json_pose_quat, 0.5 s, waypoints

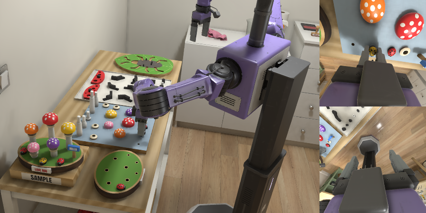R 397 -150 358, 0 0 -100, 0 -100 0, 94. L 353 303 48, 0 0 -100, 49 -87 0, 23. Camera -463 1342 983, 49 -70 -52, -79 -61 8
{"right": {"position": [0.397, -0.150, 0.358], "rotation": [0.000, 1.000, 0.000, 0.000], "gripper": 0.094}, "left": {"position": [0.353, 0.303, 0.048], "rotation": [0.001, 0.967, 0.256, 0.002], "gripper": 0.023}}

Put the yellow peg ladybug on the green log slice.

{"left": {"position": [0.303, 0.374, 0.084], "rotation": [0.000, 0.967, 0.256, 0.001], "gripper": 0.000}}
